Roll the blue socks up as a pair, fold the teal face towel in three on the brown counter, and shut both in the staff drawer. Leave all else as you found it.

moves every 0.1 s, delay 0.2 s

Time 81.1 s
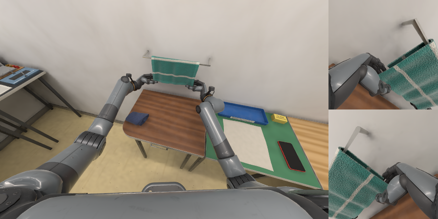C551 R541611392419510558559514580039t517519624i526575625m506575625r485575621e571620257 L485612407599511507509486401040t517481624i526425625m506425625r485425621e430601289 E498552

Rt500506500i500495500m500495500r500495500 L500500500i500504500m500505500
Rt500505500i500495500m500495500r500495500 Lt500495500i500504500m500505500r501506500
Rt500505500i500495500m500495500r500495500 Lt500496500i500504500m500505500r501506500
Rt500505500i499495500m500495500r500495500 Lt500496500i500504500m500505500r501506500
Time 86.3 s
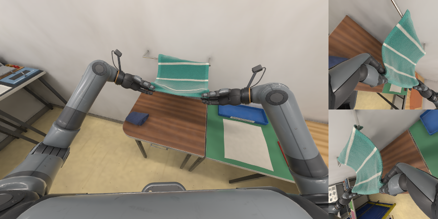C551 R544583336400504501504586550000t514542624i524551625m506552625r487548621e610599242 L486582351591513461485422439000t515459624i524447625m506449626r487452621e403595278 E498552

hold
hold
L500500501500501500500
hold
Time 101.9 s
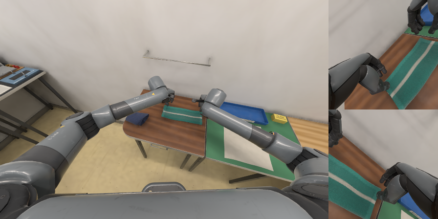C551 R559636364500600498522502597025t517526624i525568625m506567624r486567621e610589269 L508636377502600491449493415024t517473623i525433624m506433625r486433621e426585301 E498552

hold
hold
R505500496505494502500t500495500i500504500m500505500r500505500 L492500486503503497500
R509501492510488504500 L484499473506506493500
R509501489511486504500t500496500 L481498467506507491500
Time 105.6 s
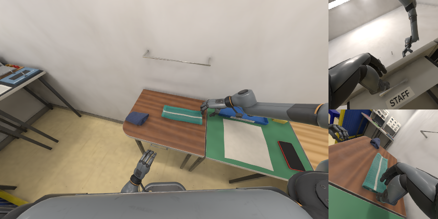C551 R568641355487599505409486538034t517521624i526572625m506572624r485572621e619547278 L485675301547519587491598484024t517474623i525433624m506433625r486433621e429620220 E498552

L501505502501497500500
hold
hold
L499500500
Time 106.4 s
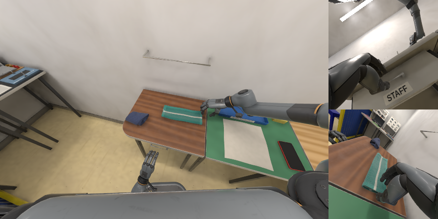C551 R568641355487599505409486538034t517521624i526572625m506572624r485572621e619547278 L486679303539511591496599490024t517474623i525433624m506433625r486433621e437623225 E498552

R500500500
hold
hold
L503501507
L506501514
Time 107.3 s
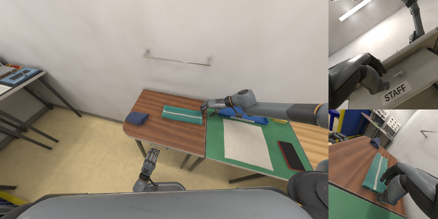C551 R568641355487599505409486538034t517521624i526572625m506572624r485572621e619548278 L489680309539511591496599490024t517474623i525433624m506433625r486433621e441623231 E498552

L503501509
L501501503
hold
Lt500497500i500502500m500503500r500503500
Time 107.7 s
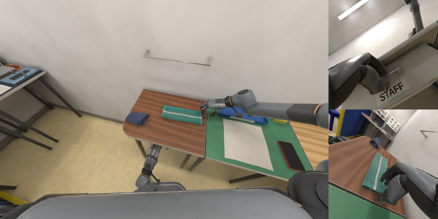C551 R568641355487599505409486538034t517521624i526572625m506572624r485572621e619548278 L491680314539511591496599490024t517474623i525433624m506433625r486433621e444624235 E498552

Lt500495500i500504500m500505500r501506500
L500500500m500505500
Lt500496500i500504500m500506500r501506500
Lt500496500i500504500m500506500r501506500
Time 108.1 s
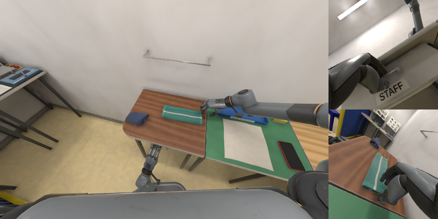C551 R568641355487599505409486538034t517521624i526572625m506572624r485572621e619548278 L491680314539511591496599490017t517470623i525436624m506437625r486437621e444624235 E498552

Lt500496500i500504500m500501499r500503500
Lt500496500i500499500r500500499
Lt500496500i500499500m500499499
Lt500496500
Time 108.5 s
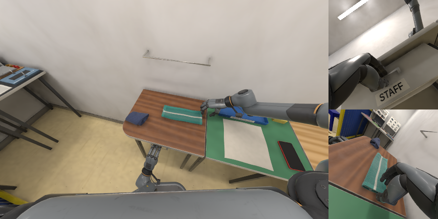C551 R568641355487599505409486538034t517521624i526572625m506572624r485572621e619548278 L491680314539511591496599490010t517465624i525438625m506439625r486439621e444624235 E498552

Lt500496500
Lt500496500
Lt500496500
Lt501493498i500505499m500503499
Lt503479490i499513495m500507497r500503499
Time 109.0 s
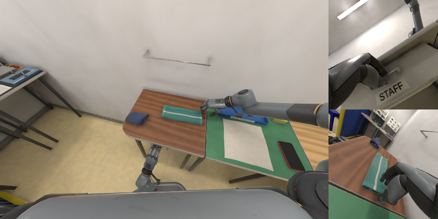C551 R568641355487599505409486538034t517521624i526572625m506572624r485572621e619548278 L491680314539511591496599490007t517461624i525437625m506438625r486439621e444624235 E498552

Lt505467481i498521491m500511495r500506498
Lt506465479i498522491m500512495
Lr500506498
hold
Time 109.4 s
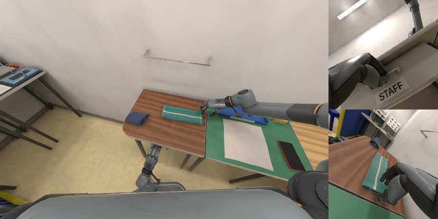C551 R568641355487599505409486538034t517521624i526572625m506572624r485572621e619548278 L491680315539511591495599490001t517458622i525439624m506441624r486440621e444624235 E498552

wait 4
L499499495
L496499487500501500500
L493499476499502500500
L490499465498503500500
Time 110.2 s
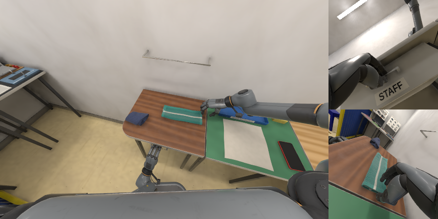C551 R568641355487599505409486538034t517521624i526572625m506572624r485572621e619548277 L491680313540511591495599490001t517458622i525439624m506441624r486441621e443624234 E498552

L488498459498503501500
L487498456498504502500
L486498454497505502500
L485498452497506501500
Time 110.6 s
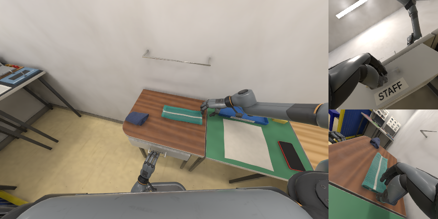C551 R568641355487599505409486538034t517521624i526572625m506572624r485572621e619548278 L487680299544515589493599486001t517458622i525439624m506441624r486441620e434622222 E498552

L485498451497506501500e476487476
L485498451497506502500
L485498452497506502500
L486498452498506502500i498522490
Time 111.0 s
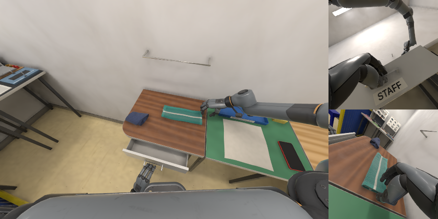C551 R568641355487599505409486538034t517521624i526572625m506572624r485572621e619548278 L481681280550522584488598482000t517458622i525439624m506442624r487444619e425617211 E498551

L486498452498506502500
L485497452497506501500
L485497451497506502500
L485497451497506502500
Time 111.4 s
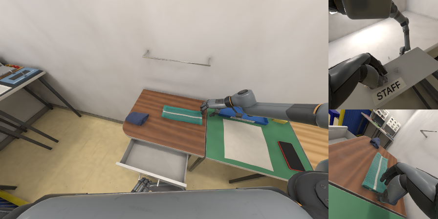C551 R568641355487599505409486538034t517521624i526572625m506572624r485572621e619548278 L476681262556527578484596478000t517458622i525439625m506444623r487445619e418611203 E498552

L486497455498506502500m500506497r500501500
L491497470499504501500
L496498486
hold
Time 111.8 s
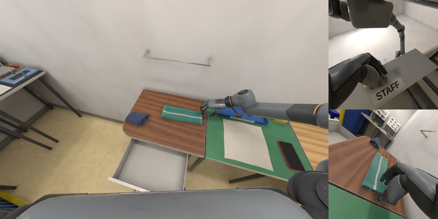C551 R568641355487599505409486538034t517521624i526572625m506572624r485572621e619548278 L472681246561531573480595476000t517458622i525439625m506445623r487446619e414606198 E498552

hold
L499498496t502482492i499512496m500502499
L499498497t500501500i500501500m500500501
L499498498i500499500m500499500r500499500
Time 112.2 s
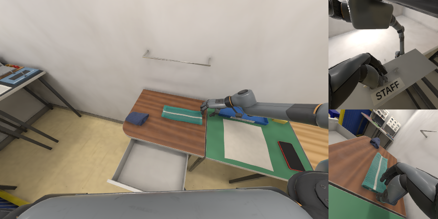C551 R568641355487599505409486538034t517521624i526572625m506572624r485572621e619548278 L472681246561531573480595476000t517458622i525438625m506445623r487446619e414606198 E498552

L498498497t500501500i500498500m500498500r500498500
L492497491500501501500t500500499m500497499r500497500
L485495486499502501500t500498499i500501499m500500499r500499500
L478488491497506503500t500504500i500496500m500497499r499494500
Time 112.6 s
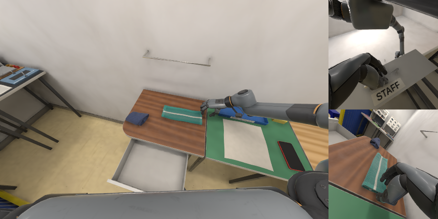C551 R568641355487599505409486538034t517521624i526572625m506572624r485572621e619548278 L470680245561531573480595476008t517462623i525436625m506440624r487444619e413605197 E498552

L474479501494510506500t500514501i501490500m500489500r499489501
L474473509493513507500t500517501i501488500m500487501r499487501
L475471514493513507500i501493500m500491501r499489502e453457512
L480471520493513508500t500507500i500499500e458458518
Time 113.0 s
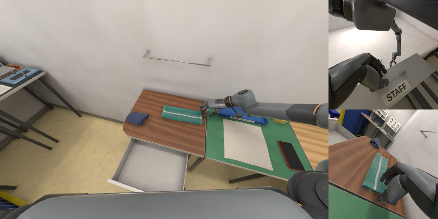C551 R568641355487599505409486538034t517521624i526572625m506572624r485572621e619548278 L461673244567542561469591472025t517471623i526428625m506431624r486433620e398592197 E498552

L485471526493512508500i500502500
L491472533494511508500
L496473538495511508500
L500474543495510508500
